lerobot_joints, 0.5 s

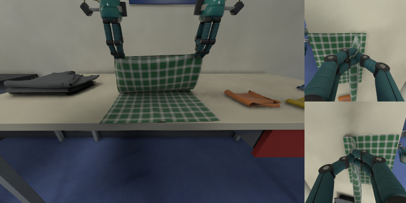R joints 117 61 -81 90 -85 83 54, 587 -168 976, 19 1 -98, -98 0 -19, 0, tips 0 -11 145, 12 2 146, -12 2 147. L joints 118 54 -81 86 -86 85 59, 588 118 974, 19 1 -98, 98 0 19, 0, tips 0 8 146, 12 -4 147, -12 1 145. Torso joints 414. Base. Head 0 26. Camera 188 0 976, 90 0 -43, 0 -100 0
{"right_j1.pos": 117.2, "right_j2.pos": 61.2, "right_j3.pos": -81.1, "right_j4.pos": 89.5, "right_j5.pos": -84.9, "right_j6.pos": 83.4, "right_j7.pos": 54.3, "right_grip.pos": 0, "right_thumb_x.pos": 0.0, "right_thumb_y.pos": -10.8, "right_thumb_z.pos": 145.2, "right_index_x.pos": 11.5, "right_index_y.pos": 1.6, "right_index_z.pos": 146.3, "right_middle_x.pos": -11.5, "right_middle_y.pos": 1.7, "right_middle_z.pos": 146.9, "left_j1.pos": 118.2, "left_j2.pos": 53.6, "left_j3.pos": -80.5, "left_j4.pos": 86.3, "left_j5.pos": -86.2, "left_j6.pos": 84.9, "left_j7.pos": 58.6, "left_grip.pos": 0, "left_thumb_x.pos": 0.0, "left_thumb_y.pos": 8.0, "left_thumb_z.pos": 145.6, "left_index_x.pos": 11.5, "left_index_y.pos": -4.3, "left_index_z.pos": 147.3, "left_middle_x.pos": -11.5, "left_middle_y.pos": 1.3, "left_middle_z.pos": 144.5, "t1.pos": 413.7, "forward.pos": 0.0, "left.pos": 0.0, "turn_left.pos": 0.0, "pan.pos": 0.0, "tilt.pos": 25.8}

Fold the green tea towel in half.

{"right_j1.pos": 117.3, "right_j2.pos": 61.5, "right_j3.pos": -81.0, "right_j4.pos": 90.1, "right_j5.pos": -84.9, "right_j6.pos": 83.5, "right_j7.pos": 54.6, "right_grip.pos": 0, "right_thumb_x.pos": 0.0, "right_thumb_y.pos": -0.9, "right_thumb_z.pos": 140.7, "right_index_x.pos": 11.5, "right_index_y.pos": -6.2, "right_index_z.pos": 142.4, "right_middle_x.pos": -11.5, "right_middle_y.pos": -6.7, "right_middle_z.pos": 142.9, "left_j1.pos": 118.3, "left_j2.pos": 53.8, "left_j3.pos": -80.5, "left_j4.pos": 86.8, "left_j5.pos": -86.2, "left_j6.pos": 85.0, "left_j7.pos": 58.9, "left_grip.pos": 0, "left_thumb_x.pos": 0.0, "left_thumb_y.pos": -0.7, "left_thumb_z.pos": 141.2, "left_index_x.pos": 11.5, "left_index_y.pos": 5.1, "left_index_z.pos": 143.2, "left_middle_x.pos": -11.5, "left_middle_y.pos": 3.2, "left_middle_z.pos": 143.5, "t1.pos": 413.6, "forward.pos": -10.2, "left.pos": 0.0, "turn_left.pos": 0.0, "pan.pos": 0.0, "tilt.pos": 25.8}
